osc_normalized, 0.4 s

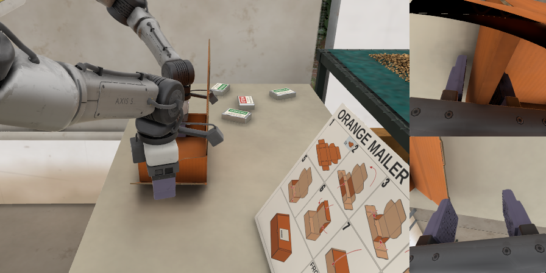R 393 -295 136, 1 14 -99, 13 -98 -14, 62. L 457 133 26, 0 -1 -100, -14 -99 1, 30. Base. Camera 390 -912 539, 12 88 -46, 99 -13 1

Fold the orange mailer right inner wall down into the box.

[0.017, -0.064, -0.439, 0.080, 0.034, -0.342, -0.32, 0.000, 0.000, 0.000, 0.000, 0.000, 0.000, 0.35, 0.000, 0.000, 0.000]
